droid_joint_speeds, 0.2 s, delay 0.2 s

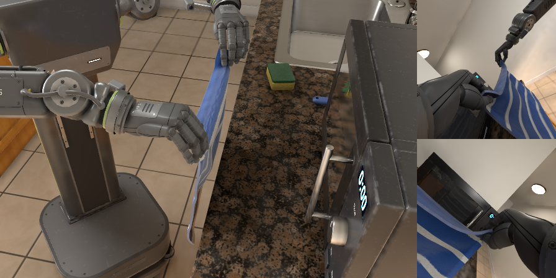R joints 108 29 -101 90 61 -19 46, 636 41 1124, 43 43 -79, 56 57 61, 0, tips 14 40 102, 19 49 106, 2 43 104, -10 40 102, -23 41 92. L joints 15 121 -5 138 54 -12 68, 453 225 1130, 49 -25 -83, -74 38 -56, 0, tips 14 -38 103, 17 -48 107, 3 -43 105, -10 -40 101, -23 -40 92. Torso joints 666. Camera 1014 -197 1545, -61 42 -67, 55 83 2

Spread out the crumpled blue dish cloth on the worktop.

[-0.01, -0.34, -0.05, -0.51, 0.84, 0.02, -0.76, 1.00, 0.000, 0.000, 0.000, 0.000, 0.000, 0.000, 0.000, 0.000, 0.000, 0.000, 0.000, 0.000, 0.000, 0.000, 0.000, -0.14, 0.03, -0.01, -0.26, 0.05, 0.18, -0.12, 1.00, -0.004, 0.005, 0.005, 0.003, -0.004, 0.005, -0.002, -0.004, 0.001, 0.000, 0.000, 0.000, 0.000, 0.000, 0.000, 0.001]
